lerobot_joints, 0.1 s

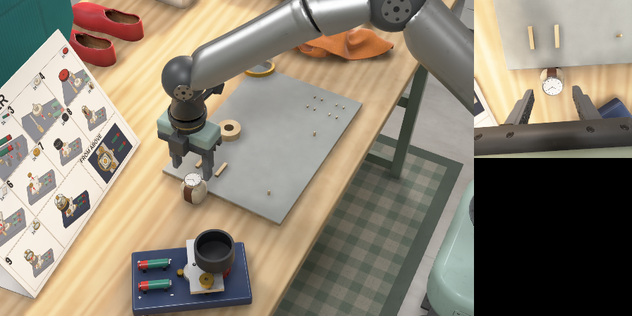R joints -8 45 19 80 -17 58 -60, 614 197 93, 0 -2 -100, -100 0 0, 58. Torso joints 515. Base. Camera 121 909 1027, 33 -60 -73, -87 -49 0
{"j1.pos": -7.7, "j2.pos": 44.8, "j3.pos": 18.5, "j4.pos": 80.3, "j5.pos": -16.5, "j6.pos": 58.2, "j7.pos": -60.1, "grip.pos": 53, "t1.pos": 514.6, "forward.pos": 0.0, "left.pos": 0.0, "turn_left.pos": 0.0}

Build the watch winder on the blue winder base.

{"j1.pos": -7.9, "j2.pos": 44.9, "j3.pos": 18.2, "j4.pos": 80.4, "j5.pos": -16.7, "j6.pos": 57.9, "j7.pos": -59.7, "grip.pos": 53, "t1.pos": 514.6, "forward.pos": 0.0, "left.pos": 0.0, "turn_left.pos": 0.0}
